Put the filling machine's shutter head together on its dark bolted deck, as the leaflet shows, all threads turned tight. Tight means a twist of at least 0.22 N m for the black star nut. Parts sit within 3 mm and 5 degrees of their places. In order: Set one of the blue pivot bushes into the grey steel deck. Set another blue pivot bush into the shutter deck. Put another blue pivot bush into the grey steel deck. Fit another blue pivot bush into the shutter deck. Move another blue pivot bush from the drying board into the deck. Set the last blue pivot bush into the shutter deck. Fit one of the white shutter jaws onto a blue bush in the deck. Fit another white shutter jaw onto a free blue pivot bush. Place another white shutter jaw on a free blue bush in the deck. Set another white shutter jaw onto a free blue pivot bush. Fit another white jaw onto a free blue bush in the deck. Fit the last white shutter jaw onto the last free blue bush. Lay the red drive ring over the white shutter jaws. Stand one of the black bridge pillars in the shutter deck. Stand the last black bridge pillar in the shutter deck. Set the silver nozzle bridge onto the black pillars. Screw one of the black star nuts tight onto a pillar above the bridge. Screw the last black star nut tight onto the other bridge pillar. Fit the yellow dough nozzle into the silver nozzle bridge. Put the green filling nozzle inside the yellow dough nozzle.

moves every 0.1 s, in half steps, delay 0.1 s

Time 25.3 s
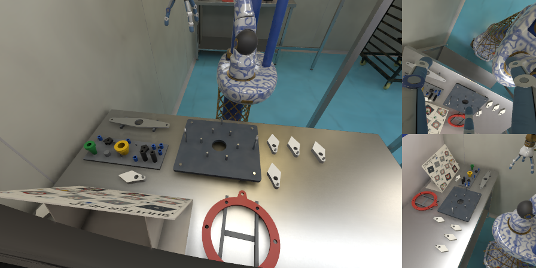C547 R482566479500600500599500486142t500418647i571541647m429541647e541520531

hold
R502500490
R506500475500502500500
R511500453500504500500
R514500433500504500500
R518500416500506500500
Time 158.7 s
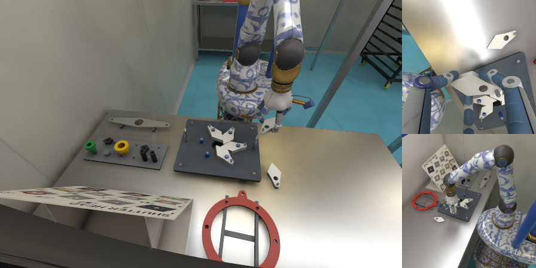C547 R559617373510600500409509460046t500470646i526515646m470516646e555510440

R378526504507542496500
R379532506507542497500
R379534506507542497500
R379536506507542497500
R388534504507540497500
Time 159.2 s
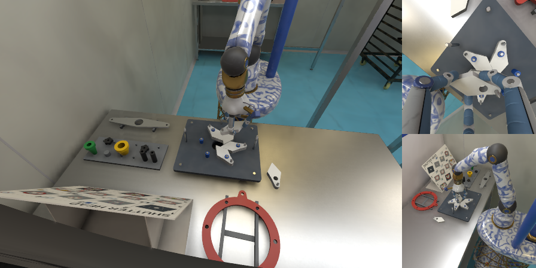C547 R527623374515599501401515498046t500470646i526515646m470516646e548513432

R403530504505534497500
R427528505502526499500
R454530503502516500500
R477526501502508500500
R492518498
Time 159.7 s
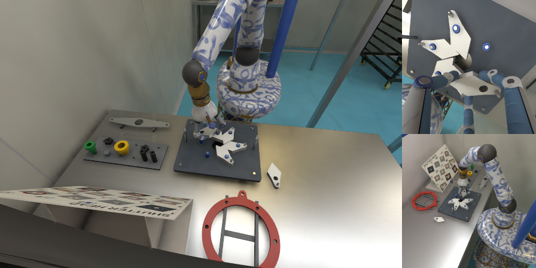C547 R505632376518598501405518525046t500470646i526515646m470516646e538519420

R498508500t500507498i487497496m517492494
R502504500
hold
R500500500
hold
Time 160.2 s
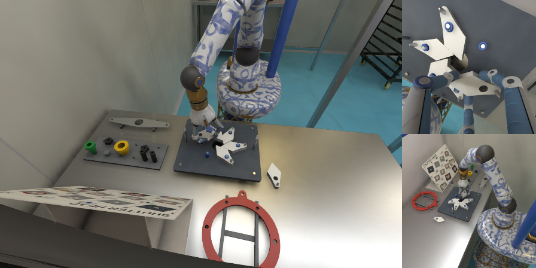C547 R504634376518598501405518527047t500470646i526515646m470516646e537521418

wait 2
R500502500
R499506498502502500500
R497508497
R499510498501502502500
R500510500
R500508500
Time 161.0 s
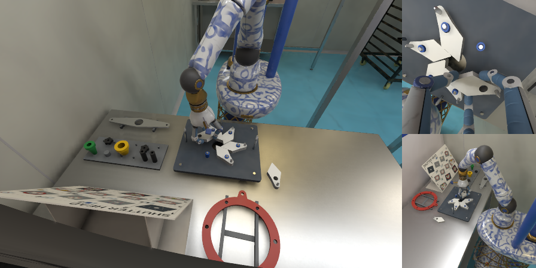C547 R503636375518598502405517528047t500470646i526515646m470516646e537522417

R500506500
R502504500
R506502501
R506502499
R506504499t499507498i487498497m518493494
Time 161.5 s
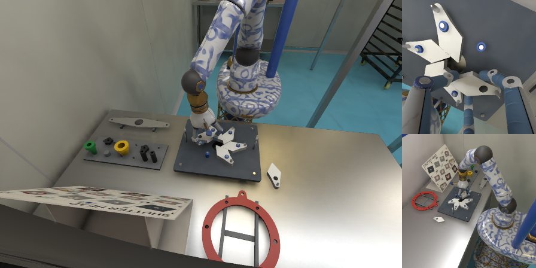C547 R504637375517599502405516528047t500470646i526515646m470516646e537522416

R506506501501500506500
R506508501499500512500
R504508501499500520500
R502510500499500522500
R502510500500500518500
